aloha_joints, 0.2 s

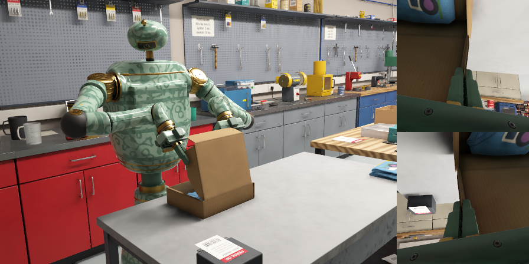R joints 72 44 -86 134 60 -101 107, 445 -126 196, 66 12 -74, -23 97 -5, 2. L joints 41 38 -53 135 58 -116 91, 444 138 197, 66 -11 -74, 22 98 5, 2. Torso joints 383. Base. Camera 1384 -855 525, -75 63 -19, 65 76 -4
[0.716, 0.663, -0.928, 2.363, 1.016, -2.016, 1.591, 0.02, 1.251, 0.775, -1.506, 2.343, 1.039, -1.770, 1.873, 0.02, 0.383, 0.000, 0.000, 0.000]

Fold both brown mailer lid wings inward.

[0.667, 0.611, -0.957, 2.374, 0.910, -2.092, 1.716, 0.00, 1.213, 0.716, -1.520, 2.352, 1.020, -1.920, 2.065, 0.00, 0.383, 0.000, 0.000, 0.000]
